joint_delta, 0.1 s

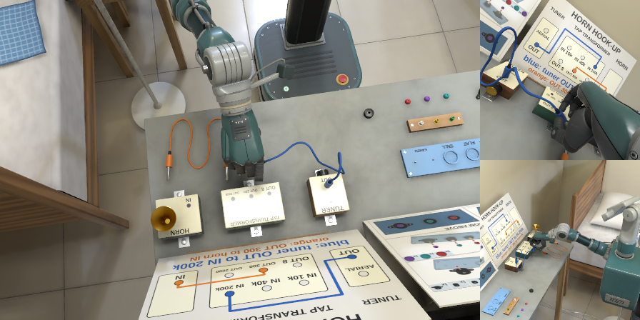R joints 12 44 -2 109 36 -59 20, 582 -312 68, 30 8 -95, 95 -4 30, 3, tips 18 33 106, 18 58 108, 6 44 66, -10 41 59, -21 40 53. Torso joints 624. Camera 784 -353 835, -28 1 -96, 16 99 -3

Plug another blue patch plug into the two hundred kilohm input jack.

R494463576458529511586497t500501499i500497498m500500500r500500500l500500500
